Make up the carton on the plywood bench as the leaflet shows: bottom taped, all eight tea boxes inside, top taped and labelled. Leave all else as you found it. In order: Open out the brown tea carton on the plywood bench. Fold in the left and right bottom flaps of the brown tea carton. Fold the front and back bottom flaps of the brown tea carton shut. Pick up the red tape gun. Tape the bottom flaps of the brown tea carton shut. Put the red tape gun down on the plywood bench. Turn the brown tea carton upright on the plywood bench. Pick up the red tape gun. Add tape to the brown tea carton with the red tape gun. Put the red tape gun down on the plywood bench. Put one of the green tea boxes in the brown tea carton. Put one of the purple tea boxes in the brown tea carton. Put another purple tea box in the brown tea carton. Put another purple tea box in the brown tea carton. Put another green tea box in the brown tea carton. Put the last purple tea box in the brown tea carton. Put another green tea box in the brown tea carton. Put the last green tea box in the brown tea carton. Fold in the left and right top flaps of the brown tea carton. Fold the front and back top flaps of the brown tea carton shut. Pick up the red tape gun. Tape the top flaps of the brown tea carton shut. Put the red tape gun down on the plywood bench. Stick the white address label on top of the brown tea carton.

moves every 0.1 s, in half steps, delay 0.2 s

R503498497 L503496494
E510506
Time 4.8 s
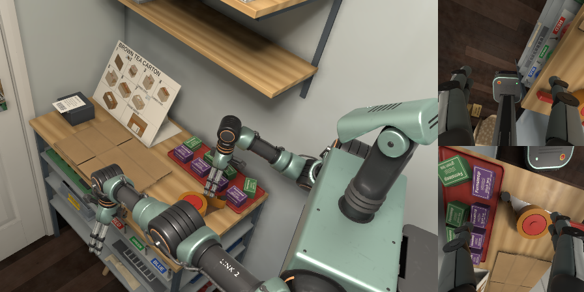C542 R543759491500600500460500408126t500425646i512574647m488574647e617721471 L461764429500600500540500592126t500575645i512426647m488426647e510674373

E534522
R500496497 E563540
E582552
E579549
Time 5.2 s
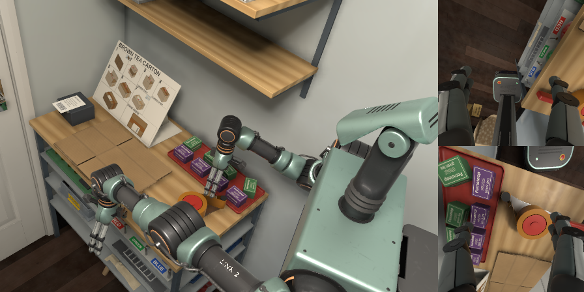C542 R543759491500600500460500408126t500425646i512574647m488574647e617721471 L461764428500600499540500592126t500575645i512426647m488426647e510675373

E555534
hold
hold
hold
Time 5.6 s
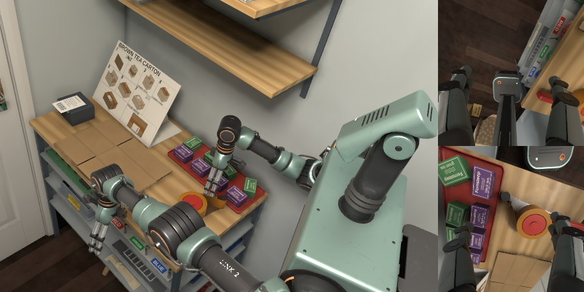C542 R543758491500600500460500408126t500425646i512574647m488574647e617721471 L461764428500600500540500592126t500575645i512426647m488426647e510675373

hold
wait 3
R501488497e497492499 L505488496e500490500
R501472497e497476499 L505472496e500474500
R501458497e496462500 L504456494e498458501
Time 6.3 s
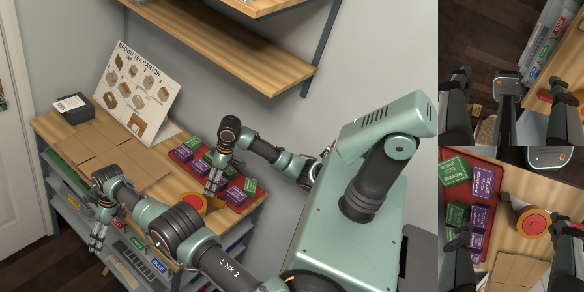C542 R543758491500600500460500408126t500425646i512574647m488574647e617721471 L461764428500600500540500592126t500575645i512426647m488426647e510675373

R503454497e496458500 L503452492e500456500
R503458497e497460497 L504458494e501466497
R503472497e497472497 L504472494e503484497
Re497488497 Le502498499
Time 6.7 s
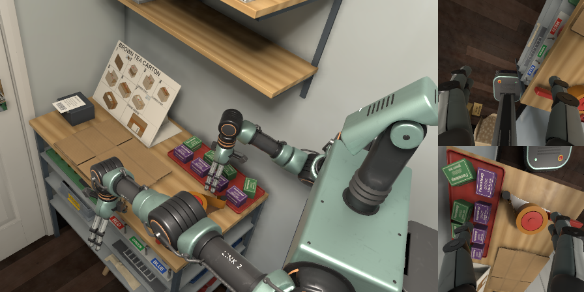C542 R542751491500600500460500408126t500425646i512574647m488574647e617714471 L461756429500600500540500592126t500575645i512426647m488426647e509666373

hold
hold
hold
R501496497
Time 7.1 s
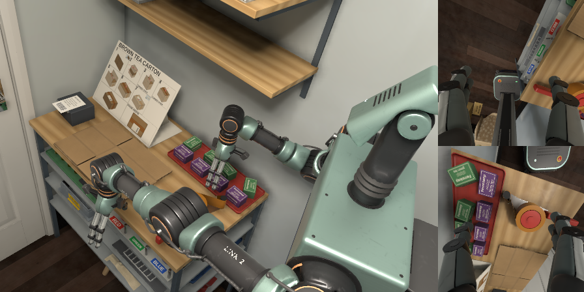C542 R543748491500600500460500408126t500425646i512574647m488574647e617711471 L461753428500600500540500592126t500575645i512426647m488426647e510664373

B500501499
B502506494
B505514485
B508523476
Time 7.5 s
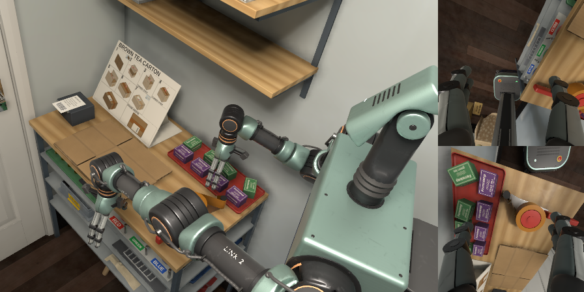C542 R543748491500600500460500408126t500425646i512574647m488574647e617711471 L461753429500600499540500592126t500575645i512426647m488426647e510664373

B510531468
B513538460
B516545453
B519551446
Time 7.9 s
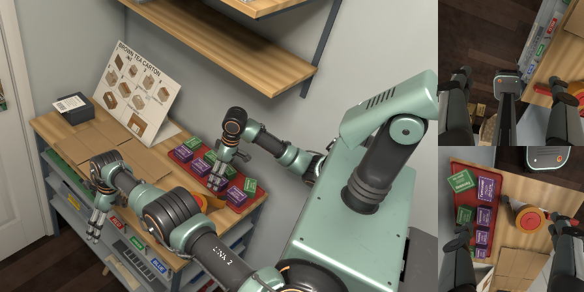C542 R545748489500600499455500410126t500425646i512574647m488574647e617711462 L460753431500600499545501590126t500575645i512426647m488426647e504664372

B521555441
B522559437
B524562434
B525564431
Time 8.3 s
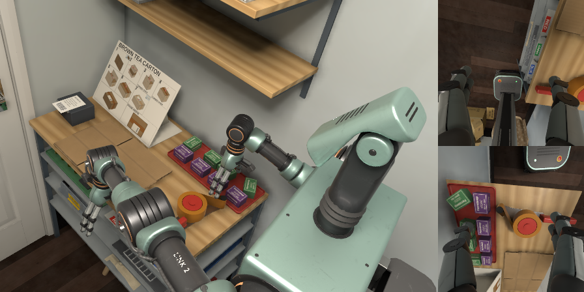C542 R549748480500600500443500418126t500425646i512574647m488574647e616711443 L456753435500600500557500582126t500575645i512426647m488426647e491664371

B526566429
B525565430
B525565431
B524562433
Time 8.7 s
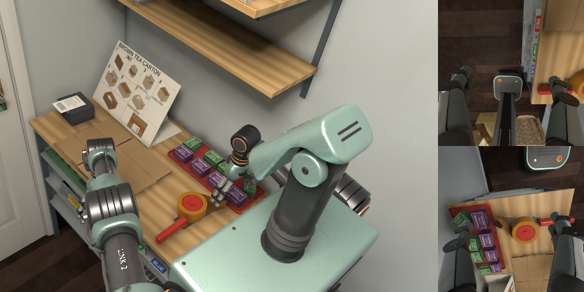C542 R552748469500600500427500431126t500425646i512574647m488574647e611711418 L453753443500600499573500569126t500575645i512426647m488426647e474664374

B522559436
B520555441
B519551445
B517545452
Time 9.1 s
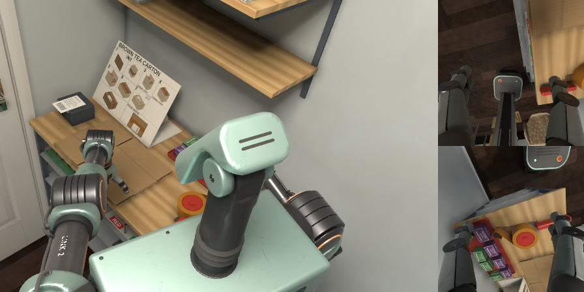C542 R553748455500600500414500450126t500425646i512574647m488574647e601711395 L451753453500600499586500550126t500575645i512426647m488426647e458664379

B513538460
B511532466
B508524474
B505515484
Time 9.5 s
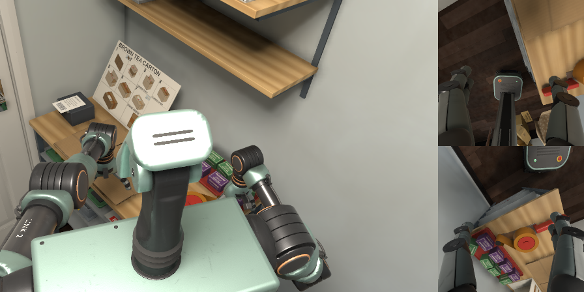C542 R552748447500600500407500463126t500425646i512574647m488574647e591710380 L451753459500600499593500537126t500575645i512426647m488426647e447664386

B502507493
B502503496
B505506492
L500496494 B511513485
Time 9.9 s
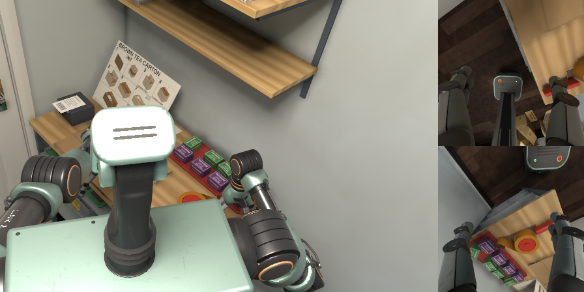C542 R552748443500600500405500468126t500425646i512574647m488574647e587710375 L451753462500600499595500532126t500575645i512426647m488426647e443664388

B516520477
B521526470
B525532464
B529536459
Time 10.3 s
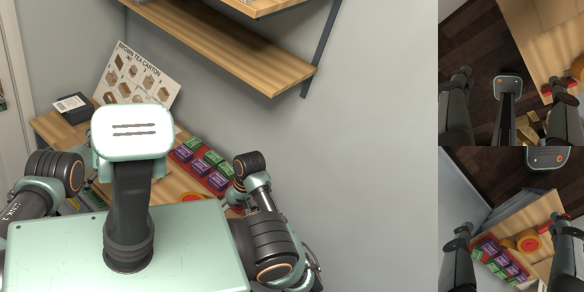C542 R553748443500600500404499472126t500425646i512574647m488574647e583711373 L453752466499600500596501528126t500575645i512426647m488426647e440664393

B533540453
B537544447
B539546445
B542549441
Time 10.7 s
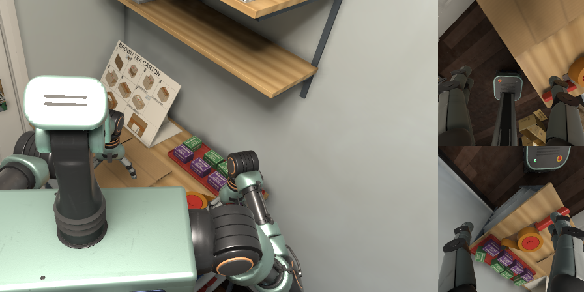C542 R549748443500600500401500484126t500425646i512574647m488574647e572711370 L453753477500600500599500516126t500575645i512426647m488426647e432664407

B544552438
B546554436
B547555434
B547555434
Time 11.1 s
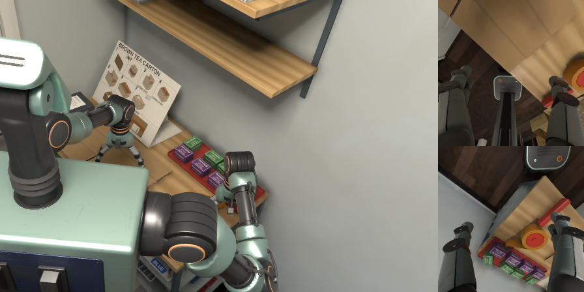C542 R546748443500600500400500502126t500425646i512574647m488574647e555711367 L457753494500600500600500498126t500575645i512426647m488426647e424664428

B547554435
B547554435
B543550439
B541549442
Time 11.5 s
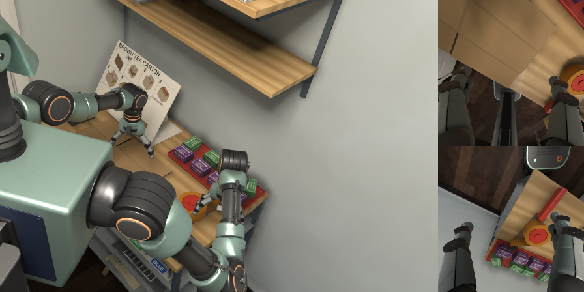C542 R542748443500600500402500521126t500425646i512574647m488574647e536711367 L465753511500600500598500479126t500575645i512426647m488426647e420664453

B540547444
B535542450
B532538454
B528534460
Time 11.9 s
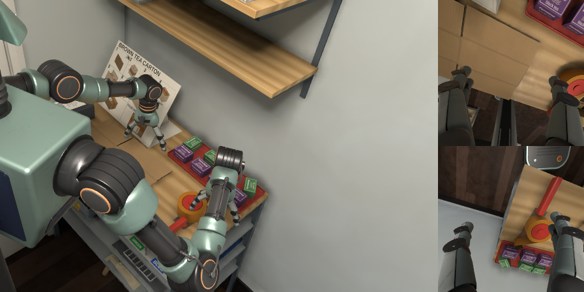C542 R539748445500600500408500538126t500425646i512574647m488574647e520710370 L475753525500600500592500462126t500575645i512426647m488426647e420664475

B524529466
B519524472
B514518478
B509512486
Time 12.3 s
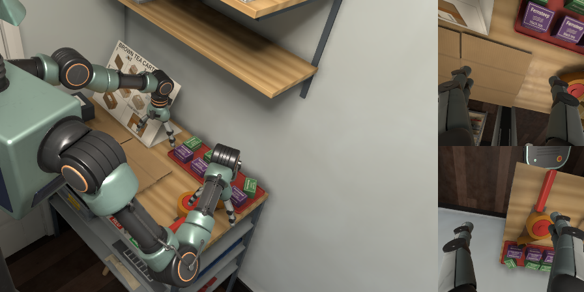C542 R537748446500600500413500549126t500425646i512574647m488574647e509710374 L483753534500600500587500451126t500575645i512426647m488426647e423663491

B504506494
hold
hold
hold
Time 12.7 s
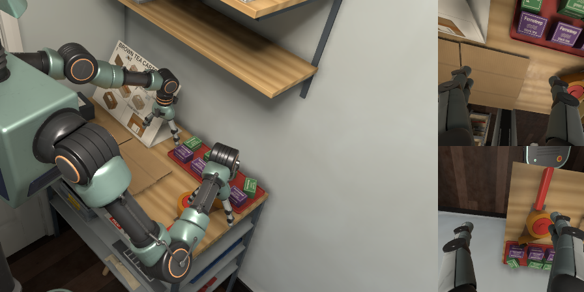C542 R536748447500600500415500553126t500425646i512574647m488574647e505710376 L487753537500600500585500447126t500575645i512426647m488426647e424663497

hold
hold
hold
hold
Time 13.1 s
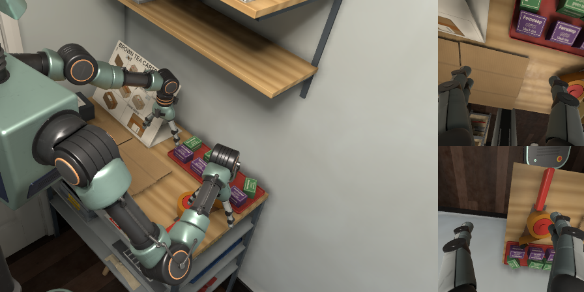C542 R536748446500600500415500553126t500425646i512574647m488574647e505710376 L487753536499600500585500447126t500575645i512426647m488426647e424663497

hold
hold
R479500516510514508500t500505500i500495500m500495500 L482500513500502500500t500494500i500506500m500506500
R464502532518524517500 L480500517t500488500i500512500m500512500
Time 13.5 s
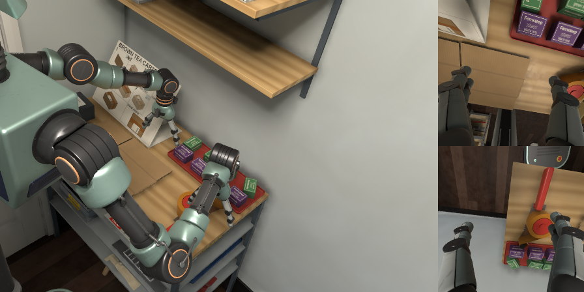C542 R536748446500600500415500553126t500425646i512574647m488574647e505711376 L487753536499600500585500447126t500575645i512426647m488426647e424663497

R471502525513518513500 Lt500488500i500512500m500512500
R486500509t500504501i500498501m500498501 Lt500490500i500510500m500510500
Rt500515504i500489503m500489503 Lt500499501i500502501m500502501
Rt500504501i500497501m500497501 Lt500487503i500510502m500510502
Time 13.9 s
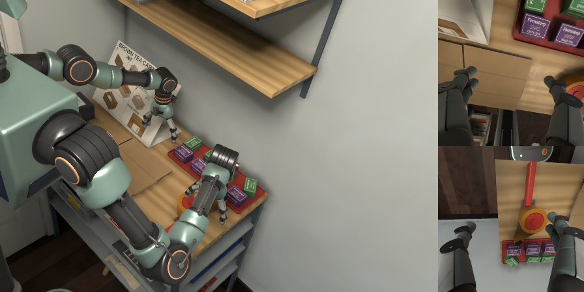C542 R531748451492599508423489562121t500430646i512569647m488569647e504711376 L485753539499600500584500446111t500565646i512437647m488437647e423665498

Rt500511502i500490502m500490502 Lt500501499i500502499m500502499
Rt500492497i500506498m500506498 Lt500500499i500501499m500501499
R496496500i500505498m500505498 Lt500501499i500500499m500500499
R494494499 Lt500482500i500513501m500513501
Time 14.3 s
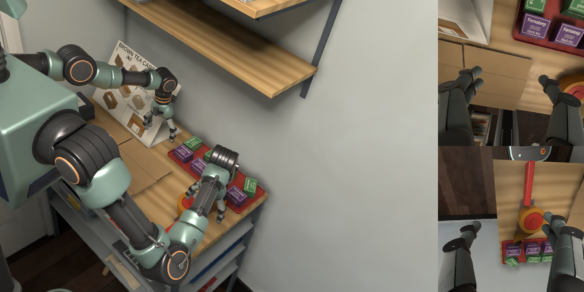C542 R531749451492599509423488562107t500438648i512563649m488563649e504711376 L485753539499600500584500446094t500556648i512445648m488445648e423665498

Lt500494500i500504500m500504500
Lt500504498i500496499m500496499
Lt500511499
Lt500507499
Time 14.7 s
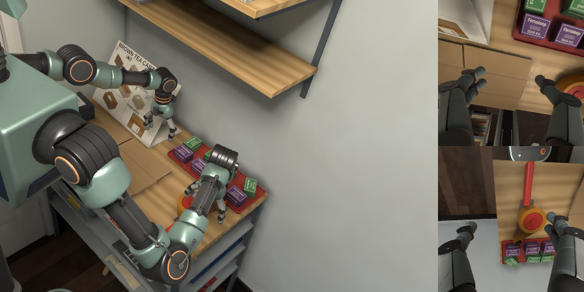C542 R531748451492599509423488562119t500431646i512567647m488567647e504711375 L485753539499600500584500446081t500549647i512451648m488451648e423665498

hold
R496498500 Li500499500m500499500
L493498500
L492498505501502497500
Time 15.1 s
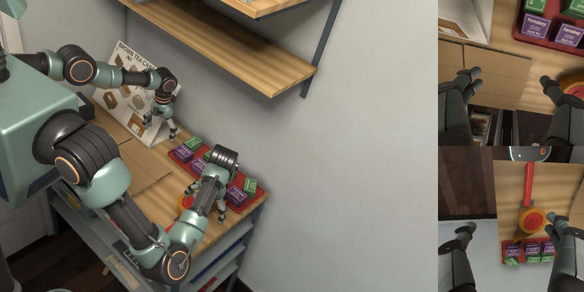C542 R531748451492599509423488562119t500431645i512567647m488567647e504711375 L485753539499600500584500446100t500559646i512442646m488442646e423665498

L488500510501504497500
L487500517501506497500
L483504522500506496500e485542502
L479504527500508496500e481538503
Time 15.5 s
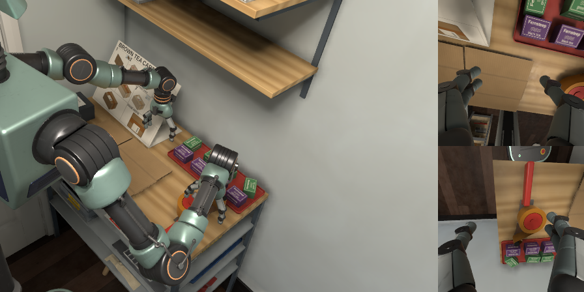C542 R531748451492599509423488562119t500431645i512567647m488567647e504711376 L485753540500600500584500445100t500559645i512442646m488442646e423665499

L474504530501510494500e479540504
L466506533501510494500
L462506533503510493500
L454508536503512493500
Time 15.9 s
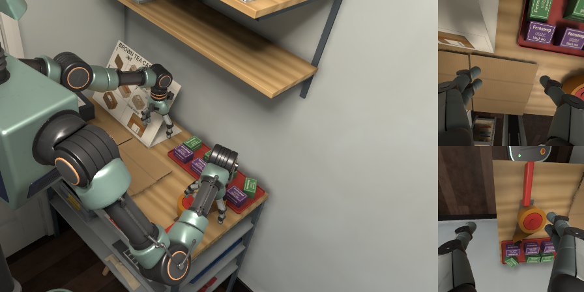C542 R531748451492599509423488562119t500431645i512567647m488567647e504711376 L481755547503600500580497440100t500559645i512442646m488442646e419674499

L450506536504514495500
L444504538505514497500
L438504532506514498500
L434502530508516497500
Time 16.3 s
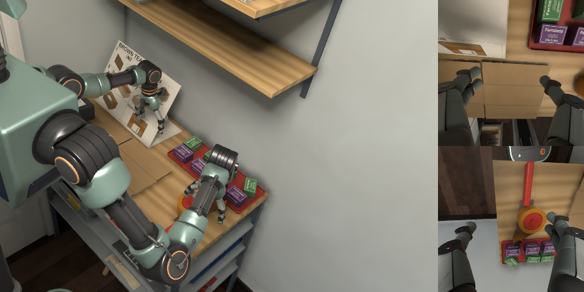C542 R531748451492599509423488562119t500431645i512567647m488567647e504711376 L474757554507600501575495434100t500559645i512442646m488442646e412685499

L432502527508516497500
L430500520509516499500
L430498516508516502500
L432496512508518502500
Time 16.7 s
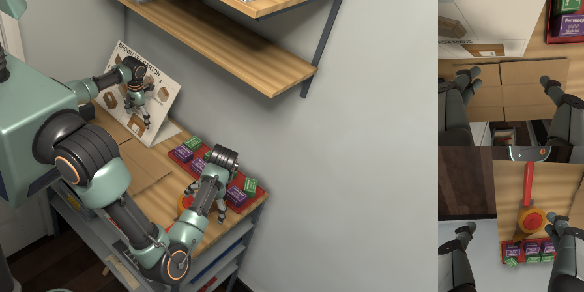C542 R531748451492599509423488562119t500431645i512567647m488567647e504711376 L460758562510599506566498425100t500559645i512442646m488442646e403697497

L435492510508516502500
L439492505508516502500
L446492501508514505500
L454492498507512503500
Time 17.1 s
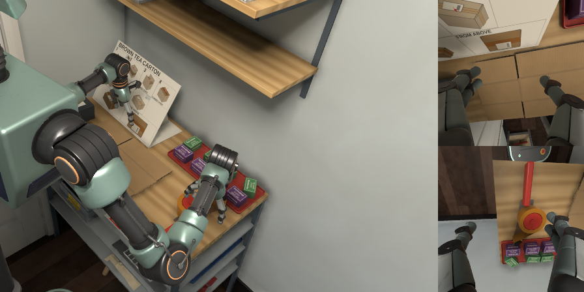C542 R531748451492599509423488562119t500431645i512567647m488567647e504711376 L446757565510599511556503417100t500559645i512442646m488442646e394706494

L461492498507510503500
L467492497504508502500
L475494497502506503500
L485496498501504502500
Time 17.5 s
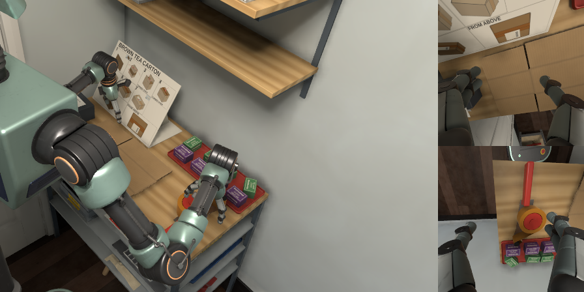C542 R531748451492599509423488562119t500431645i512567647m488567647e504711376 L436756566509598515547509412100t500559645i512442646m488442646e387711491

hold
hold
hold
hold
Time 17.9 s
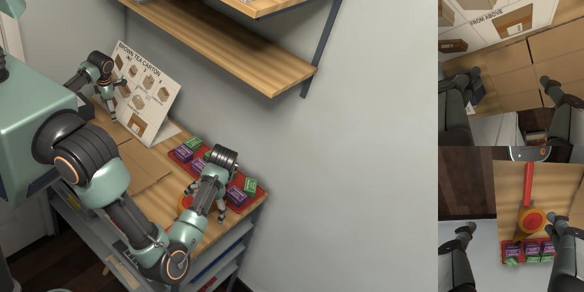C542 R531748451492599509423488562119t500431645i512567647m488567647e504711376 L432755565508598516544511411100t500559645i512442646m488442646e385712490

hold
L496496498
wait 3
R477502519512516511500 L482502505506520498500
R453506542524532523500 L467504511514538496500
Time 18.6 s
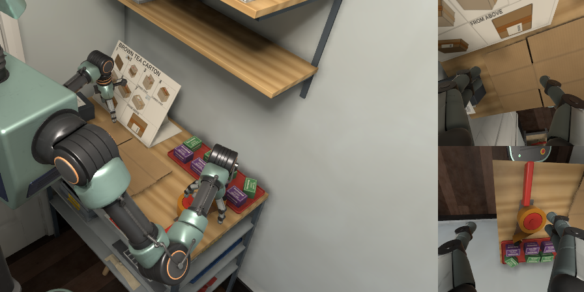C542 R531748451492599509423488562119t500431645i512567647m488567647e504711376 L432755565508598516545511411100t500559645i512442646m488442646e385712490

R441506549527538528500 L459506514516544495500
R441504549529538527500 L460506516516544495500
R442506551530540528500 L460508516517546497500
R444510550530540528500 L460508516517546497500
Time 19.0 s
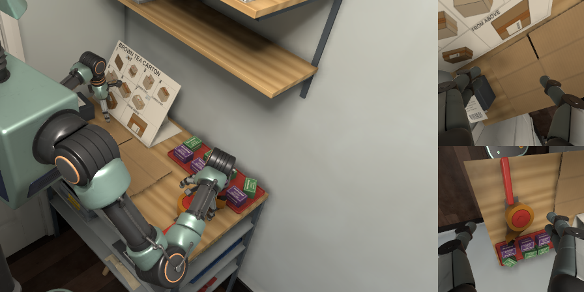C542 R525749457484596521435474571119t500431645i512568647m488568647e502712374 L429756567513597520528516405100t500559645i512442646m488442646e378715489

R444510550530540528500 L462508515514546496500
R442510551530538528500 L463508516514546496500
R440508552530538528500 L461508517516546495500
R441508549529538527500 L460506516516544495500
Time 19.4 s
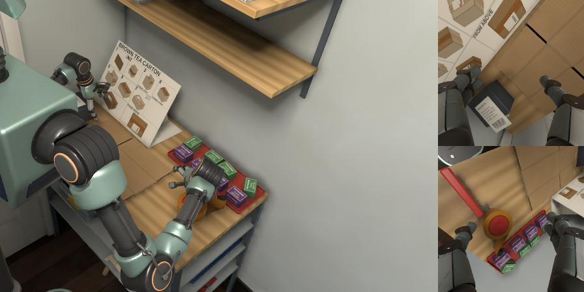C542 R511751470475583549469445577119t500431645i512568647m488568647e494715369 L420758571525594525492528404100t500559645i512442646m488442646e365717489

R441510549529538527500 L460506516516544495500
R441510549529538527500 L462506515517544497500
R444510550529540527500 L463508516515544498500
R446512549528538525500 L465510515514544496500
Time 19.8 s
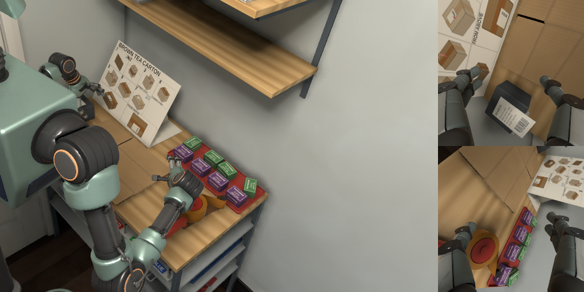C542 R499753482476565573504426567119t500431645i512568647m488568647e477721369 L412759575537590525462539416100t500559645i512442646m488442646e352716491

R451522543524532523500 L470522512511536495500
R458540534519528519500 L478540509510526496500
R472560520512518511500 L489558505506516498500
R488570507506508506500 L497564499
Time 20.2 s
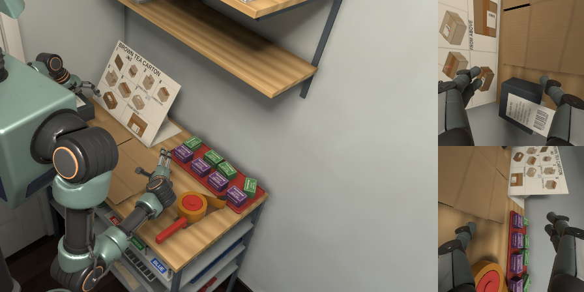C542 R487756493488545588535419546119t500431645i512568647m488568647e453724374 L405763578546586522440548436100t500559645i512442646m488442646e344713494

R498550501504502502500 L502544496
R502522499 L502518496
hold
hold
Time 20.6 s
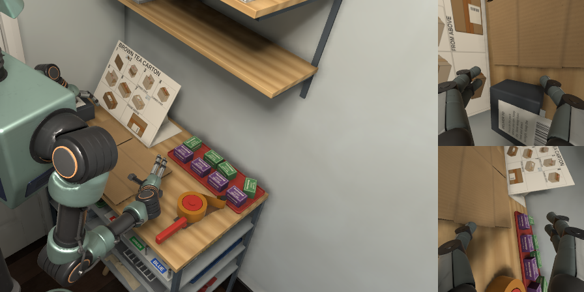C542 R484769497494539592544418538119t500431645i512568647m488568647e446724378 L403775579549585520436550441100t500559645i512442646m488442646e346714494

R498498497
hold
hold
hold
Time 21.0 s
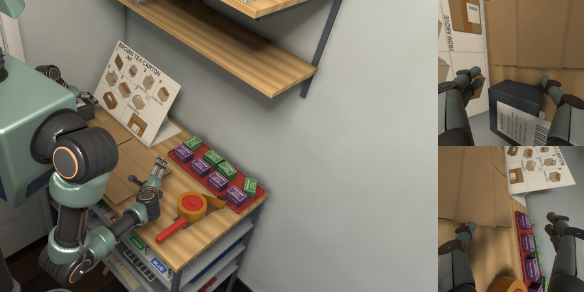C542 R483769497494539592543418538119t500431645i512568647m488568647e447724378 L403775579548585520436550441100t500559645i512442646m488442646e346714494

R502498496
R504498495 L503496498
hold
hold
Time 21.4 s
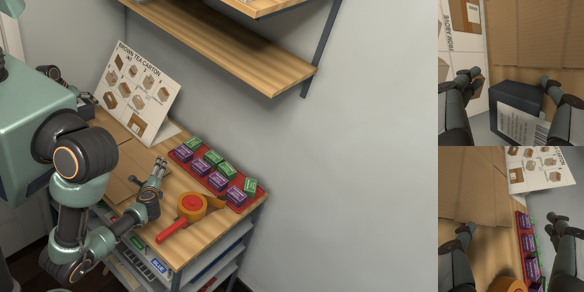C542 R484769497493539592543418538119t500431645i512568647m488568647e447724378 L403775579548585520436550441100t500559645i512442646m488442646e346714494

hold
R498524501 L500524496500502500500
R497548502 L501548494
R498544501501502502500 L503546493
